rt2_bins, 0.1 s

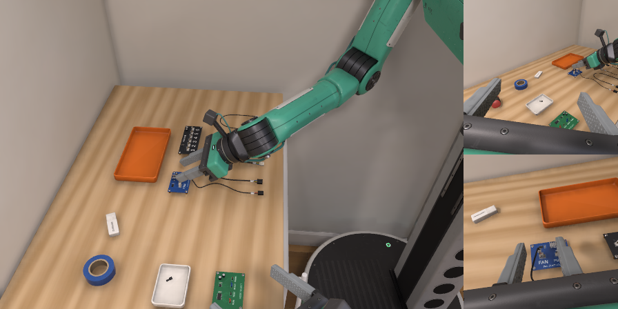R 665 37 965, 82 -12 -56, -13 -99 3, 42. L 538 451 1124, 65 -74 -17, -76 -61 -23, 110. Camera 574 750 1665, -2 -74 -68, -100 3 0

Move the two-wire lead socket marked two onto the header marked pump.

0 131 128 123 128 129 128 203 128 128 128 128 128 128 0
